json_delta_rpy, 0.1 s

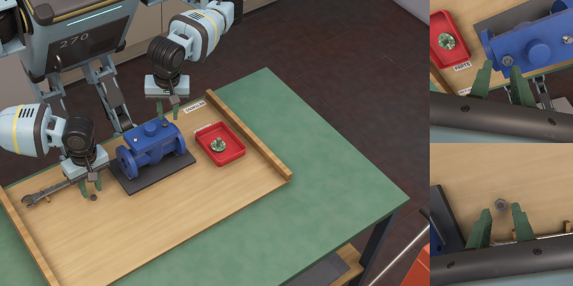R 545 -231 48, 10 0 -100, 4 -100 0, 30. L 530 17 186, 2 1 -100, -54 -84 -2, 27. Base. Camera 1468 -558 1341, -52 41 -75, 57 82 5

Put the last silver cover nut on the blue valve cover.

{"right": {"position": {"x": 1.1, "y": 0.2, "z": -6.4}, "rotation": {"roll": 0.0, "pitch": 1.6, "yaw": 0.0}}, "left": {"position": {"x": -0.7, "y": 14.7, "z": 7.8}, "rotation": {"roll": 0.0, "pitch": -1.0, "yaw": 2.2}, "grip": 0.61}}
